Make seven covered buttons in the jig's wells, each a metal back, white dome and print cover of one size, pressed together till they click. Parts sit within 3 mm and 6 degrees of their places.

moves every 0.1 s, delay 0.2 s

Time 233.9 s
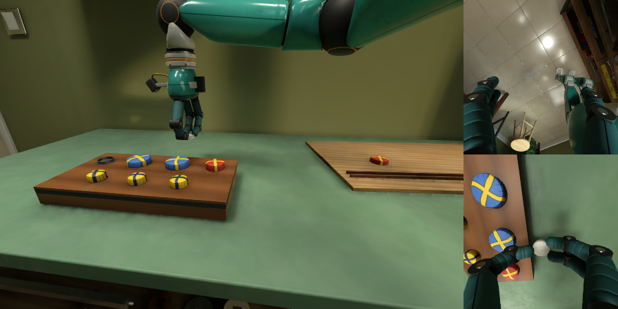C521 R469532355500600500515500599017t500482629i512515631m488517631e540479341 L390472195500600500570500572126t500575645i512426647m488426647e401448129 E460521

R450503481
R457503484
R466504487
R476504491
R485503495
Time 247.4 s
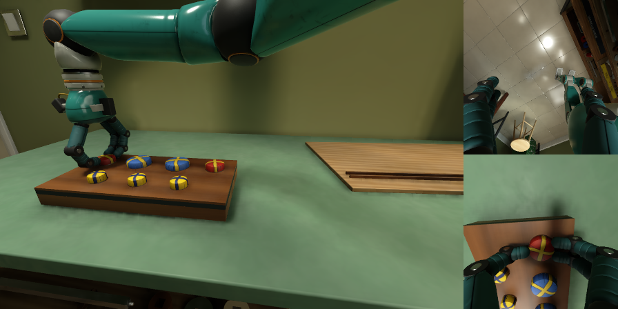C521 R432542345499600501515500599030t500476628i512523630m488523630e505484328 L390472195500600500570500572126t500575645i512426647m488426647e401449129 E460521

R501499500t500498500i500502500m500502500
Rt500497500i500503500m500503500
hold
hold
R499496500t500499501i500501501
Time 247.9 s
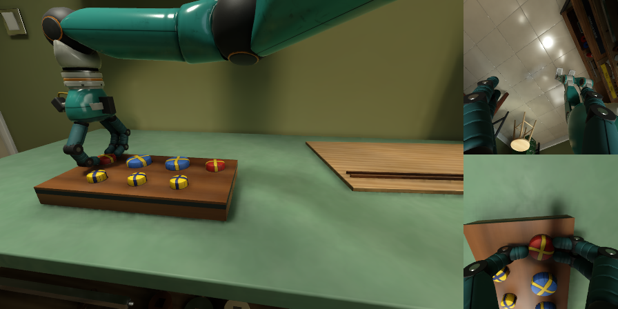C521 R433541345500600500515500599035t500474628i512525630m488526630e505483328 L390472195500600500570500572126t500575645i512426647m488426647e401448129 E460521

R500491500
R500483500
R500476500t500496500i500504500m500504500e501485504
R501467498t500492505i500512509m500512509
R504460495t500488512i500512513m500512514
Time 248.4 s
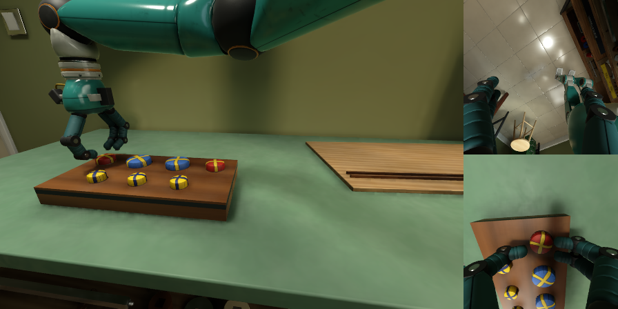C521 R432534345500600500515500599038t500472629i512527631m488527630e506480329 L390472195500600500570500572126t500575645i512426647m488426647e401449129 E460521

R508456491t500486514m500509512
R513460485i500506507m500505507
R519473478i500504503m500504503e519489511
R524488473t500498502e525491513
R524497475t500500499e523495511
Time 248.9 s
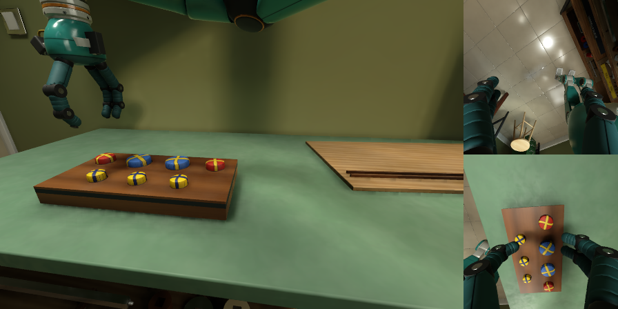C521 R438514338500600501515499599069t500456644i512542645m488541645e511471333 L390471195500600500570500572126t500575645i512426647m488426647e401448129 E460521

R519500479t500501499e518495508
R513502485e512494505
R508501491e508495503
Re504496501
hold
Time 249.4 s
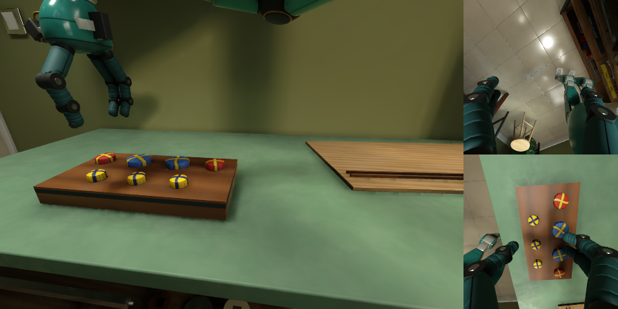C521 R447513328500600500515499599070t500456644i512543645m488543645e520467337 L390471195500600500570500572126t500575645i512426647m488426647e401448129 E460521

R500500500
hold
hold
hold
hold
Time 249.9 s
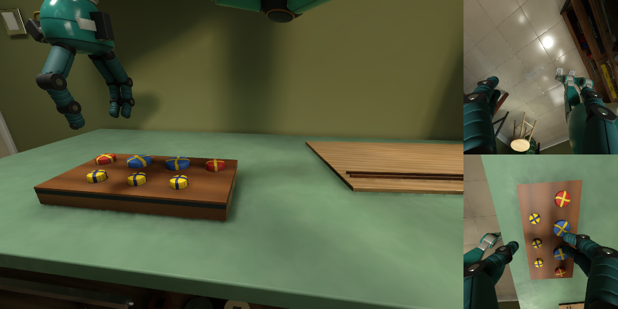C521 R448513328500600500515500599070t500456644i512543645m488543645e521467337 L390472195500600500570500572126t500575645i512426647m488426647e401448129 E460521

hold
hold
hold
hold
hold
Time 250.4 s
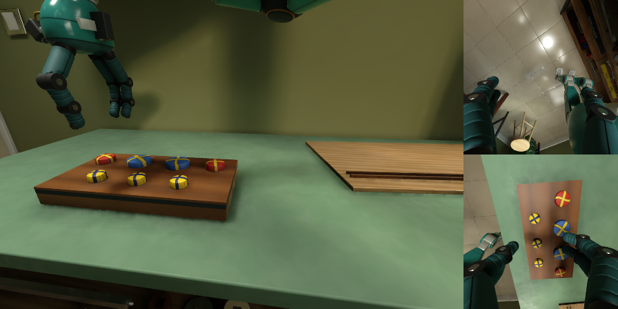C521 R448513328500600500515500599070t500456644i512543645m488543645e521467337 L390472195500600500570500572126t500575645i512426647m488426647e401448129 E460521

done
